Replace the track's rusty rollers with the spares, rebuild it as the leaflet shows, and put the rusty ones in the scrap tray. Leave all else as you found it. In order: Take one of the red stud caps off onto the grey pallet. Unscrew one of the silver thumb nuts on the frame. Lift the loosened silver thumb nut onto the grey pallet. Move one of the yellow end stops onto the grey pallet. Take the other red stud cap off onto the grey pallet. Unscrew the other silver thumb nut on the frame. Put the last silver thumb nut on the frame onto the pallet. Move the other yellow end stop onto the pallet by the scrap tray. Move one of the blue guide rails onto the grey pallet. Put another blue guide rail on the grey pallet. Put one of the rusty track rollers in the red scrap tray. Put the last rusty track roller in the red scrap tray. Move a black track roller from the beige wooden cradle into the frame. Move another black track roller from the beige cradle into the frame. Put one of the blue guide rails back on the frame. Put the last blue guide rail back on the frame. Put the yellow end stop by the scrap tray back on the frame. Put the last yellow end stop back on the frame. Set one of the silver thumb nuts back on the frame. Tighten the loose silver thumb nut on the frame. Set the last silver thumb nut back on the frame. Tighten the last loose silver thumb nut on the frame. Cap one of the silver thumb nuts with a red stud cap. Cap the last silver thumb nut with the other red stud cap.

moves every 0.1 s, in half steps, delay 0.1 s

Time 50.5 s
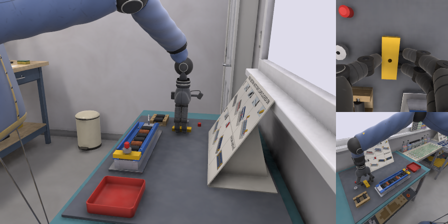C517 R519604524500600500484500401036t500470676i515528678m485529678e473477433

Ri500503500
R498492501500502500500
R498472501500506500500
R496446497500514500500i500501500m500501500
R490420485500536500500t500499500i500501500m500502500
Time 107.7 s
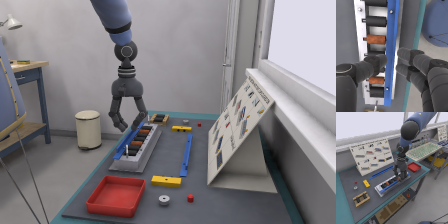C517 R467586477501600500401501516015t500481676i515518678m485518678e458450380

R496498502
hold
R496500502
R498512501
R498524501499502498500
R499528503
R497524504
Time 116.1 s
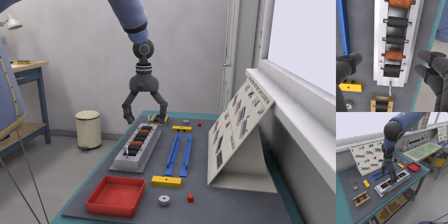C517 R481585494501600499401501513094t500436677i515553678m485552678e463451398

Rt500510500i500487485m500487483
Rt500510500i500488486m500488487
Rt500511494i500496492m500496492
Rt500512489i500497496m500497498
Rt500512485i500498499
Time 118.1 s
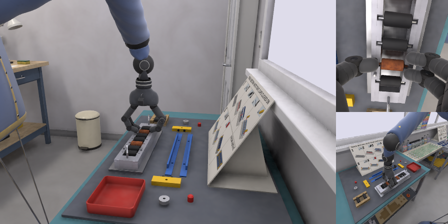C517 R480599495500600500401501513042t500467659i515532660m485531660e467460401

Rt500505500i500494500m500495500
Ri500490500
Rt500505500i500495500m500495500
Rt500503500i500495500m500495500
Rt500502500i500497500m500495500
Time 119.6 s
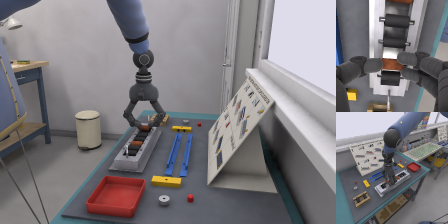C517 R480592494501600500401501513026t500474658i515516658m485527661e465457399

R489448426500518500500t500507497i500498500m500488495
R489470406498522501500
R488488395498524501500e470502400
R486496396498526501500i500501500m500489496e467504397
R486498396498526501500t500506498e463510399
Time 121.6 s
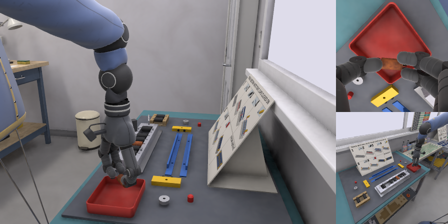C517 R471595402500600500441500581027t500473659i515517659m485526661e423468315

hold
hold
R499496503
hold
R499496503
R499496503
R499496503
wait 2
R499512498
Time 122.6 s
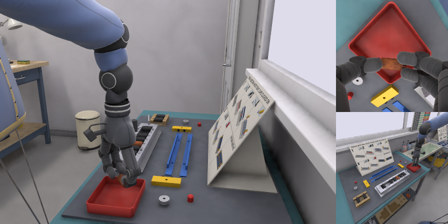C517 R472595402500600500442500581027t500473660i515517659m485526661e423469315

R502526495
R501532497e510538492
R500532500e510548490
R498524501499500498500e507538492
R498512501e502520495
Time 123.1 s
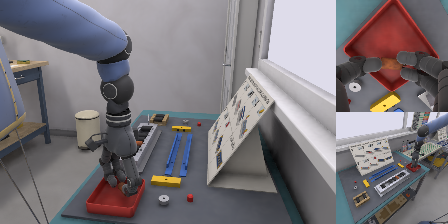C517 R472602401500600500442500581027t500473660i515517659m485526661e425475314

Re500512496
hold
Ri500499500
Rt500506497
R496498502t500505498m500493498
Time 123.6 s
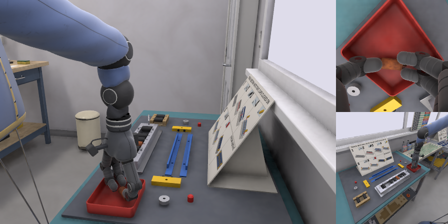C517 R472604401500600499442501581027t500472660i515517659m485526661e426477313

Rt500502499i500501500m500498499
Rt500499500m500501500
Rt500497500i500503500m500502500
R499498503t500496500i500504500m500504500
Rt500495500i500511501m500505500
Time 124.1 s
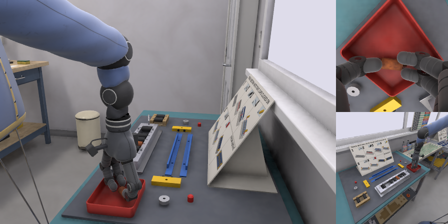C517 R472604401500600500442501581028t500472660i515517659m485527661e426477313

Rt500498499i500510501m500502499
Ri500508501
Rt500501499
hold
R496498500
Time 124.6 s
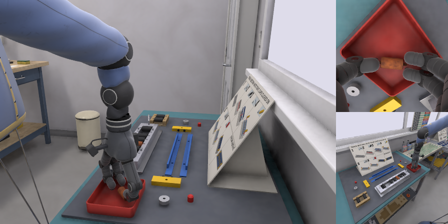C517 R472604401500600500442501581039t500468658i515529660m485530660e426477313

hold
hold
hold
R499472503500498500500t500498500i500503500m500502500
R500446509500494500500
R500428534500486500500e502456520
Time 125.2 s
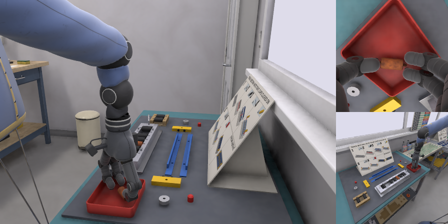C517 R472602401500600500441501581039t500469658i515529660m485530660e425477313

R501428564498476501500e526448543
R503444589498468501500e548456563
R506468604498466501500e561466574
R508486610500462500500e567472584
R506494611501460502500e565480585
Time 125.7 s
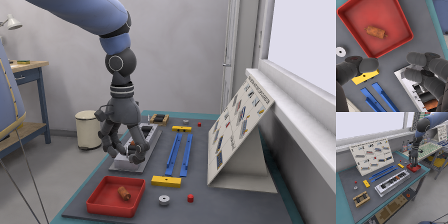C517 R473587419501600499424501565042t500467658i515532660m485532660e434464327

R504496612503462501500e561486587
R506498611502462499500e557490587
R506498611502464499500e554492591
R504500607502468499500e551498589
R503506594502474499500e542502577
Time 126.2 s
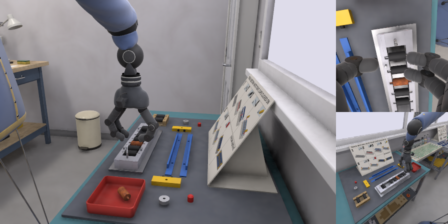C517 R475587450500600499406501533043t500467658i515532660m485532660e451458354

R502516574503480501500e534510561
R500520546503488501500e524516535
R499518519502494499500e514518513
R498508505
hold
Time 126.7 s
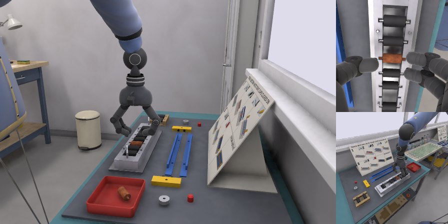C517 R475591467500600499401500517043t500467658i515532660m485532660e459459370

hold
hold
R499512503
R499526503
R499530503
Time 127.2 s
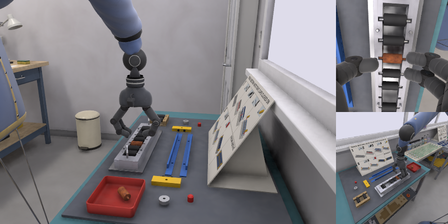C517 R476593467500600500401500517043t500467658i515532660m485532660e460461370

R499524503499498498500
R496516502
R496508500500500500500
R498502501
hold
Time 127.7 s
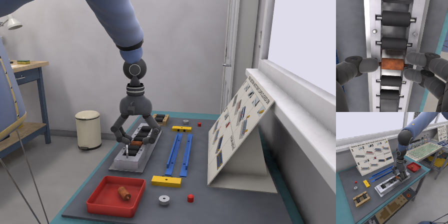C517 R476599467500600499401501516043t500467658i515532660m485532660e462465372

hold
Rt500506500i500496500m500496500
Ri500490500m500495500
Rt500506500i500495500m500495500
Ri500495500m500495500
Rt500497500i500496500m500495500
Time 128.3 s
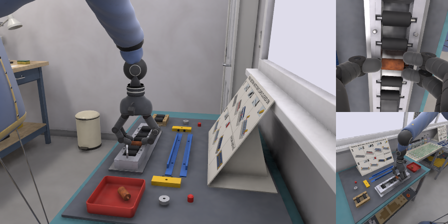C517 R476599467500600500401500516032t500472658i515525660m485528660e462465372

Rt500499499i500498499m500498499
Rt500503498i500497499m500496498
Rt500506497i500496498m500495497
R498498501
Rt500507498i500495499m500492497
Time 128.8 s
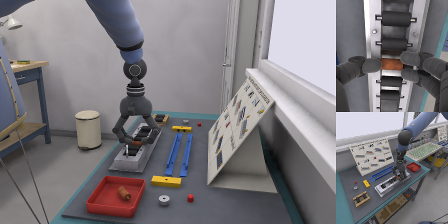C517 R476599467500600500401500516030t500472658i515521659m485527660e462465372

R496494502
R496474502t500507498m500491497
R497450499500502500500t500507498i500498500m500490497e483470489
R497434481500508500500t500508497m500489496
R493428458500516500500
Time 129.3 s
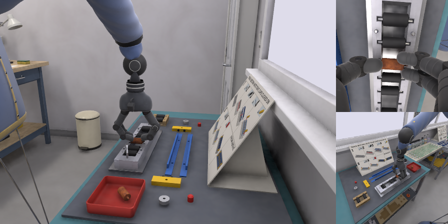C517 R475594467500600500401500517026t500473658i515516658m485527661e460461370

R488448429500522500500
R485472406498528501500e449496407
R483488398498530501500e446504406
R482494396498534501500e443514404
R484498395498536501500t500507497m500489496e440522403
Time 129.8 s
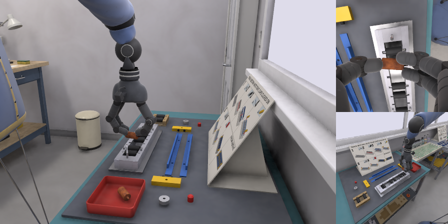C517 R473583446501600500407501538026t500474659i515516658m485528661e447457349

R484498395498536501500e437524405
R482498396498534501500t500506497e431526408
R484500395497534499500m500490496e429530411
R485510397497534499500e431540415
R483520402498530501500t500505498i500501501e434542425
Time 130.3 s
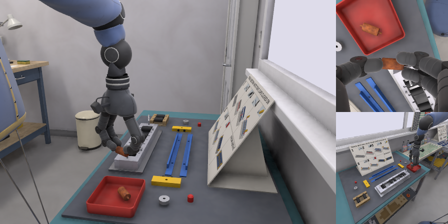C517 R469583416501600500425500566025t500474659i515515658m485528661e428463322

R487536423498524501500e451542444
R492546447497520499500
R495542473497512499500m500491497
R497530490497506499500
R497514499
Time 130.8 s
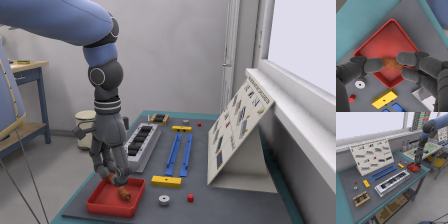C517 R467593398500600500441500581026t500474659i515516659m485527661e418474308

Ri500501500
Rt500504498
Rm500492497
R499500503
R499514503m500491496
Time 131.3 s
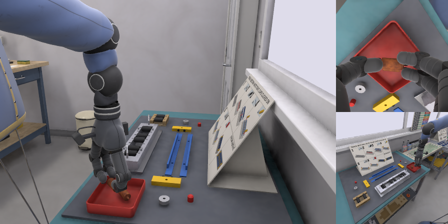C517 R467595397500600499442501581026t500474659i515517659m485527662e418475308

R498528501500502500500
R496532502
R496528502e505516497
R498520501t500505497e500508496
R496510502
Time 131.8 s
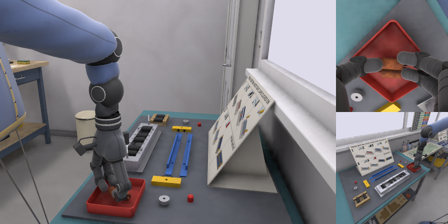C517 R467602397500600499442501582027t500473659i515517659m485527661e421478309

R496502502t500506497
Ri500499500m500490496
hold
hold
hold
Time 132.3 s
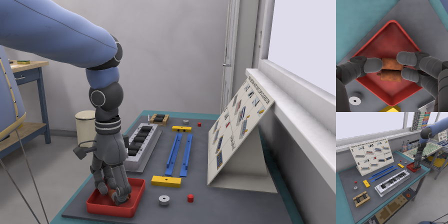C517 R467604397500600499442501582026t500473659i515516658m485527661e421478309

hold
Rt500503498m500495498
R498498501500498500500t500501500m500499500
Rt500498500i500502500m500502500
R499498503500500500500t500497500i500503500m500503500
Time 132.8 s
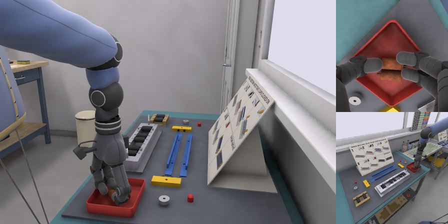C517 R467604397500600499442501581026t500473659i515516658m485527662e421478309

Rt500495500i500505500m500505500
Rt500495500i500512501m500505500
Rt500498500i500514502m500501499
Ri500515502m500499499
Ri500512502m500498499
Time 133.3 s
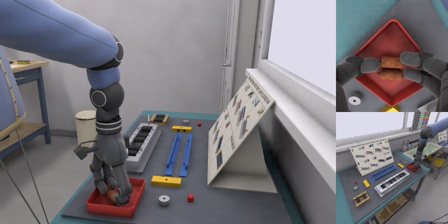C517 R467604397500600499442500581038t500468659i515524658m485532662e421478309

hold
hold
R496474502t500499500i500507502m500501500
R498448508499498498500i500506502
R502430533499494498500i500499500m500501499
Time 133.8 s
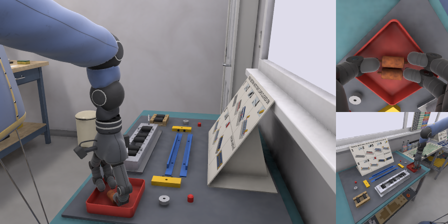C517 R467602397500600500442500581042t500468659i515535660m485530661e420478309

R510426560500490500500i500495499e527450540
R516442584498486501500i500494499e551448561
R518466600498486501500e566458575
R518484609501484502500e572472582
R520492608500484500500e571480584
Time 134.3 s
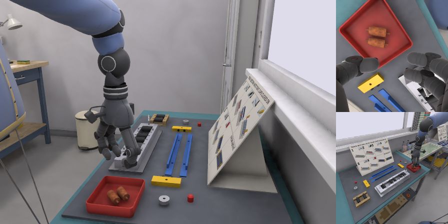C517 R470587415500600499434501575042t500468659i515532660m485531660e430465323

R518496609502484499500e568486586
R517498609503482501500e562492585
R520496608502482499500e560494588
R520498608502482499500e554494591
R519498610502480499500
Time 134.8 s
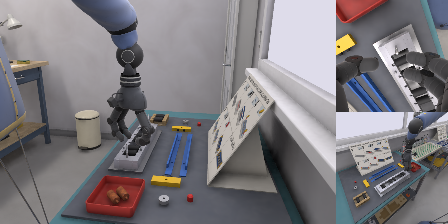C517 R475586444500600499423501564042t500468659i515532660m485531660e448460349

R517498607502480499500
R518496609502480499500e542500593
R520498608502482499500e537498596
R520496608502482499500e533502594
R518498609502480499500e530504597
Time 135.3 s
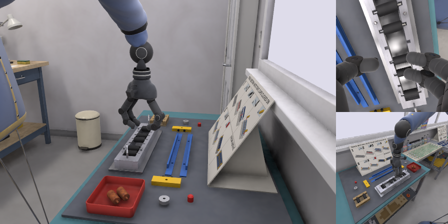C517 R481586474500600499412500548042t500468659i515532660m485531660e461458378

R518498609502480499500e526504598
R519498610502482499500e521506600
R520498608502482499500
R519496606501482497500
R518496609501484497500
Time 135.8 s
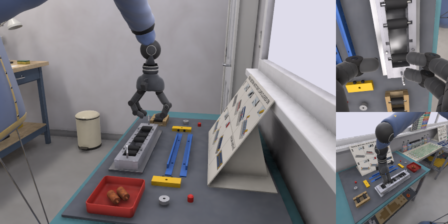C517 R486586504499600499405500531042t500468659i515532660m485531660e467458407

R518500609502486499500e505510602
R519504606502486499500
R517508602501486497500
R514522588501488497500
R510534565502492499500
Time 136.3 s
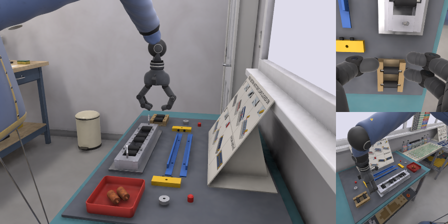C517 R492587534500600499401500517042t500468659i515532660m485531660e467461436

R507534537502496499500
R503526514501498497500
R498512501501498497500
hold
R497498499
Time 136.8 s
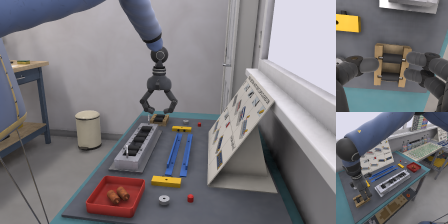C517 R493595543500600499401500512042t500468659i515532660m485531660e468467446

hold
hold
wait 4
R498514501e503510505
R499528503e506518506
R499528503e506522503
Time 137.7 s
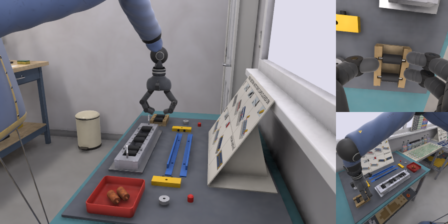C517 R493596543500600499401500512042t500468659i515532660m485531660e468467446

R499524503e506522503
R499516503e505516504
R499508503e503510501
Re503510501
hold
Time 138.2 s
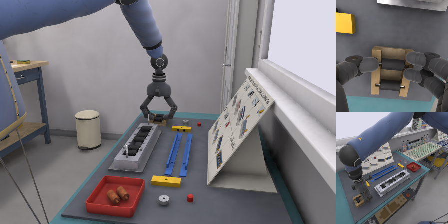C517 R494603543500600499401500512042t500468659i515532660m485531660e469471447

hold
Rt500504499i500496500m500496500
Rt500505499i500490500m500490500
Rt500505500i500495500m500495500
Rt500503500i500495500m500495500
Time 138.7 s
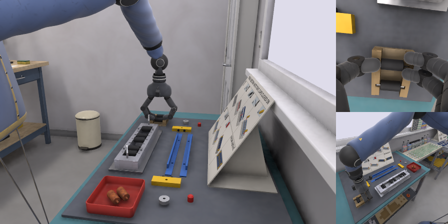C517 R494603543500600499401500512033t500471658i515526660m485526660e469472447

R498500501500502500500t500499500i500500499m500499500
Rt500501499i500498499m500496499
Rt500504497i500496498m500494497
Rt500503498i500498499m500496498
R498498501t500505498i500496499m500494498
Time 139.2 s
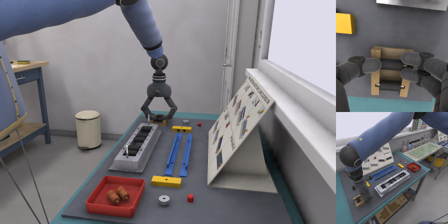C517 R494603543500600499401500513031t500471658i515522659m485526660e469472447

hold
R498494501t500506498i500497500m500493498
R498476501t500506498i500498500m500492498
R497454499t500507498i500498500m500491497
R493432488t500507497i500497499m500490496e488456482
R489418472m500489496e485444465
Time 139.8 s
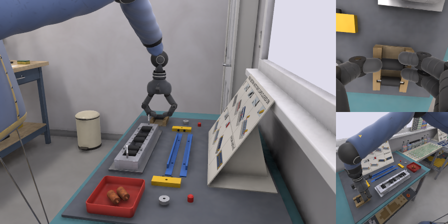C517 R494598543500600499401500513028t500473658i515519658m485527661e468469446

R482426446e490450440
R476448422e494464419
R473470410e497474411
R472486406e498484408
R469494405e498490408
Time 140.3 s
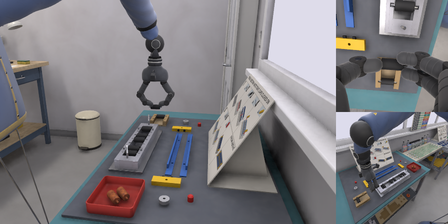C517 R489582527501600500401501513026t500473658i515516657m485527661e466456427

R469500405e496496409
R471510409e496502413
R473522412e497510420
R478536435e503520443
R484546459e508528468
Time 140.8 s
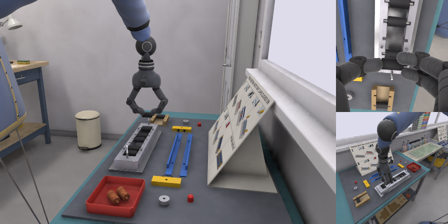C517 R482584501501600500401501513026t500473658i515516657m485527661e465454402

R492540481
R498524496
R498510501
hold
hold
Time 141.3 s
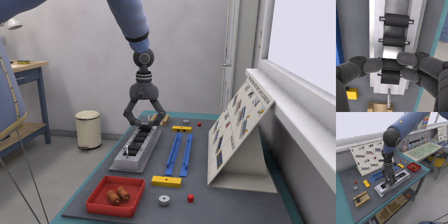C517 R480593495500600499401500513026t500473658i515516657m485527661e466459399

hold
Rt500507498m500488495
hold
R497498504
hold
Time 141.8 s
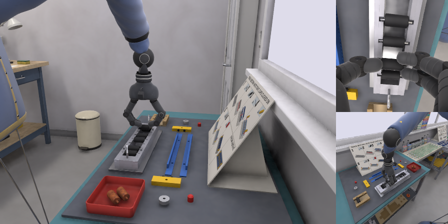C517 R480593495500600499401500513026t500473659i515516657m485527661e466459398

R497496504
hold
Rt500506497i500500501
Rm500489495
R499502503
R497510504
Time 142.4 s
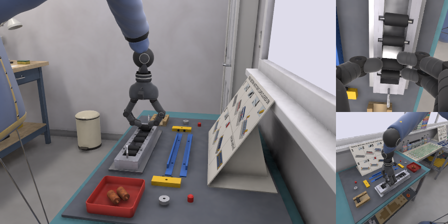C517 R480593495500600499401500513026t500473659i515517658m485527661e466459399

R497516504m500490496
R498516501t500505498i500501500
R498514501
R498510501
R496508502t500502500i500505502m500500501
